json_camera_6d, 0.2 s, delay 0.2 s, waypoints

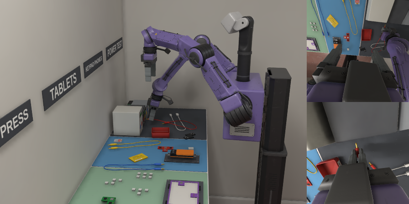R -10 95 2104, -22 91 34, 13 -32 94, 10. L -14 -131 1814, 2 95 32, 22 -31 92, 94. Base. Camera 814, -2 -95 -32
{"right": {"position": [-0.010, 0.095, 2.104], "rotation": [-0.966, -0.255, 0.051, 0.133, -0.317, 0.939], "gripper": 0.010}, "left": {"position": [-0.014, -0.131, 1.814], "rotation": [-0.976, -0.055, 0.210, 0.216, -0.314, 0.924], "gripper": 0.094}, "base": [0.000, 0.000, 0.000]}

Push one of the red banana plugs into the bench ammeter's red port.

{"right": {"position": [-0.015, 0.094, 2.105], "rotation": [-0.966, -0.255, 0.044, 0.127, -0.319, 0.939], "gripper": 0.000}, "left": {"position": [-0.014, -0.130, 1.814], "rotation": [-0.976, -0.054, 0.210, 0.216, -0.314, 0.924], "gripper": 0.094}, "base": [0.001, 0.000, 0.000]}
